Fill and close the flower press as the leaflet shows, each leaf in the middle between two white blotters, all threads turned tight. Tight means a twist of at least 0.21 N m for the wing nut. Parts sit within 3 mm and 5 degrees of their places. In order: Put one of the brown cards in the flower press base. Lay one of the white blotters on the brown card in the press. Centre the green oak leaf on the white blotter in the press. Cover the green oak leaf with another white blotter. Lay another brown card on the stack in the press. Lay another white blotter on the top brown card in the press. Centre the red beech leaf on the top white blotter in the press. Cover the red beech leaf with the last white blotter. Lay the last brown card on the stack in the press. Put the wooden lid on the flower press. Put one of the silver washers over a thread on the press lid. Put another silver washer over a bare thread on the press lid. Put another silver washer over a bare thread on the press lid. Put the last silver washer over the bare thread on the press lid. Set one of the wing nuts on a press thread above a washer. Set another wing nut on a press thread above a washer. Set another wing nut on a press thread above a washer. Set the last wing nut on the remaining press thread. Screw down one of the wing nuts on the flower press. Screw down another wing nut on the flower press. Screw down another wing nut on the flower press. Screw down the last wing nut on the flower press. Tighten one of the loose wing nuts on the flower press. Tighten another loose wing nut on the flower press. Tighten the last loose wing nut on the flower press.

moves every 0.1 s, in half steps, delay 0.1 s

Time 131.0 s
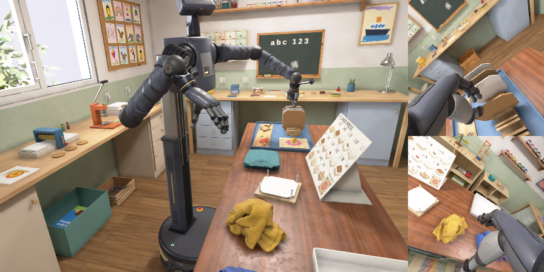C521 R501567451500600500590500457096t515488623i521606624m504606625r487607622l472604602e426567493 L654610684500600500474500403014t515467624i523439625m506439625r490460566l479461560e585521691

L504530498
L502518500
L502508500
hold
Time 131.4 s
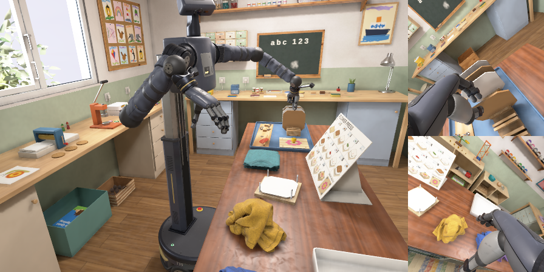C521 R501567451500600500590500457096t515488623i521606624m504606625r487607622l472604602e426567493 L655614684500600500473500404014t515467624i523439625m506439625r490460566l479461560e587524689

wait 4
L504504500
hold
hold
hold
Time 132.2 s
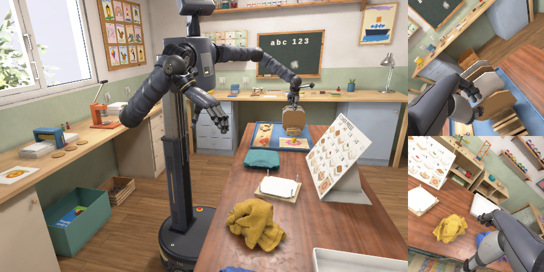C521 R501567451500600500590500457096t515488623i521606624m504606625r487607622l472604602e426567493 L655614684500600500473500404014t515467624i523439625m506439625r490460566l479461560e587524689

L500514500
L500524502502500498500
L500528502
L502528500
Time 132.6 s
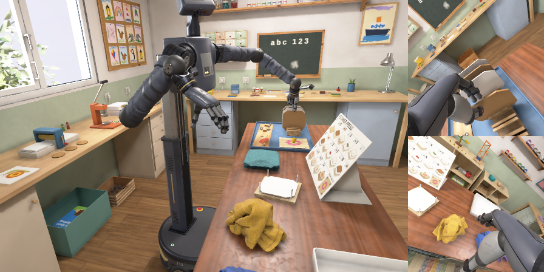C521 R501567451500600500590500457096t515488623i521606624m504606625r487607622l472604602e426567493 L654617684500600501473501404014t515467624i523439625m506439625r490460566l479461560e587525688

L502526500
L502522500
L502516500
hold
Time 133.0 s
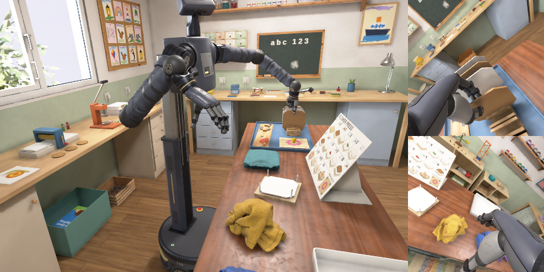C521 R501567451500600500590500457096t515488623i521606624m504606625r487607622l472604602e426567493 L654622684500600501473501404014t515467624i523439625m506439625r490460566l479461560e588527686

hold
Lt500495500i500504500m500504500
Li500505500m500505500
Lt500495500i500505500m500505500
Lt500495500i500505500m500505500
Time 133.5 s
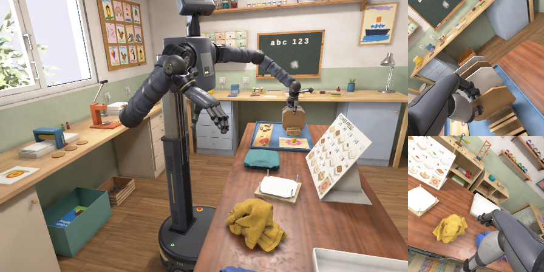C521 R501567451500600500590500457096t515488623i521606624m504606625r487607622l472604602e426567493 L654622684501600501473501404007t515464624i523442625m506442625r490460566l479461560e588528686

Lt500495500i500505500m500505500
Lt500499499i500502499m500501499
Lt501492497i499503498m499503498r500500499l500500499
Lt502485494i499505497m499505496r500500497l500500497
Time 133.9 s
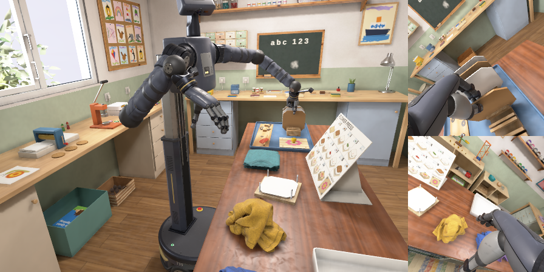C521 R501567451500600500590500457096t515488623i521606624m504606625r487607622l472604602e426567493 L654622684501600501473501404002t515462625i524446626m507446626r490460566l479461560e588528686

L502502500t502482493i498507497m499507496
L502488500r500500497l501500497
L502472500t502485494i498508497r500500497
L502460500l501499498e492472517
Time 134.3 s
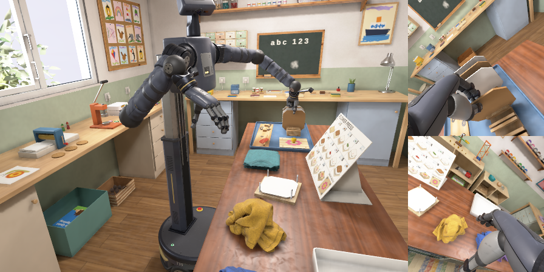C521 R501567451500600500590500457096t515488623i521606624m504606625r487607622l472604602e426567493 L654621684500600501473501404000t515460624i523446625m506446625r490460562l479461557e588527687

L502454500r500500497l500500498e490470519
L504450500e488472521
L502450500r500499497l500500498e488476521
L502458498e488476517
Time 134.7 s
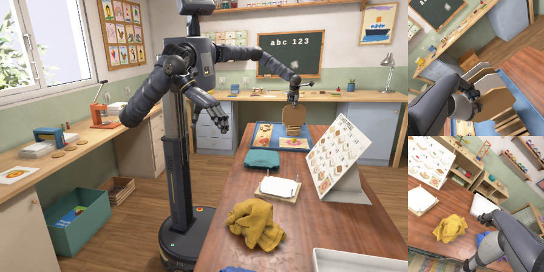C521 R501567451500600500590500457096t515488623i521606624m504606625r487607622l472604602e426567493 L654610684501600501473501404000t515460624i523446625m506446625r490460559l479461554e586522690

L502470500
L502488500r499499499l500499499
hold
hold
